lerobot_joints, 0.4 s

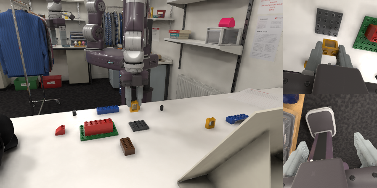R joints -4 -13 15 124 0 53 4, 306 -170 270, 0 0 -100, 0 -100 0, 94. L joints 38 29 14 112 -2 25 23, 339 413 91, -1 1 -100, 86 -51 -1, 31. Torso joints 846. Base. Camera 827 843 364, -73 -59 -34, -64 77 3
{"right_j1.pos": -4.2, "right_j2.pos": -12.5, "right_j3.pos": 15.4, "right_j4.pos": 124.0, "right_j5.pos": -0.1, "right_j6.pos": 53.2, "right_j7.pos": 4.2, "right_grip.pos": 100, "left_j1.pos": 38.2, "left_j2.pos": 29.4, "left_j3.pos": 13.8, "left_j4.pos": 112.1, "left_j5.pos": -1.8, "left_j6.pos": 24.8, "left_j7.pos": 22.9, "left_grip.pos": 33, "t1.pos": 845.7, "forward.pos": 0.0, "left.pos": 0.0, "turn_left.pos": 0.0}

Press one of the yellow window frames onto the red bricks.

{"right_j1.pos": -4.1, "right_j2.pos": -12.5, "right_j3.pos": 15.4, "right_j4.pos": 124.0, "right_j5.pos": 0.0, "right_j6.pos": 53.2, "right_j7.pos": 4.1, "right_grip.pos": 100, "left_j1.pos": 26.5, "left_j2.pos": 33.4, "left_j3.pos": 11.6, "left_j4.pos": 105.0, "left_j5.pos": -0.5, "left_j6.pos": 30.0, "left_j7.pos": 33.3, "left_grip.pos": 22, "t1.pos": 845.7, "forward.pos": -0.1, "left.pos": 0.0, "turn_left.pos": 0.0}
